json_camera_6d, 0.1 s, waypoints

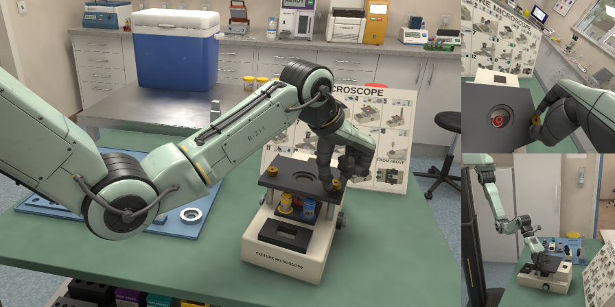R 223 58 764, -1 89 46, 90 -19 39, 10, tips 18 36 148, 21 75 151, 8 54 84, -14 50 75. Camera 561, 3 -89 -45
{"arm": {"position": [0.223, 0.058, 0.764], "rotation": [-0.439, -0.419, 0.795, 0.898, -0.193, 0.395], "gripper": 0.010, "thumb": [0.018, 0.036, 0.148], "index": [0.021, 0.075, 0.151], "middle": [0.008, 0.054, 0.084], "ring": [-0.014, 0.050, 0.075]}}

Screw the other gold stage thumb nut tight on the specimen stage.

{"arm": {"position": [0.223, 0.057, 0.764], "rotation": [-0.439, -0.418, 0.795, 0.898, -0.193, 0.395], "gripper": 0.015, "thumb": [0.016, 0.032, 0.149], "index": [0.024, 0.079, 0.150], "middle": [0.008, 0.053, 0.083], "ring": [-0.014, 0.050, 0.074]}}
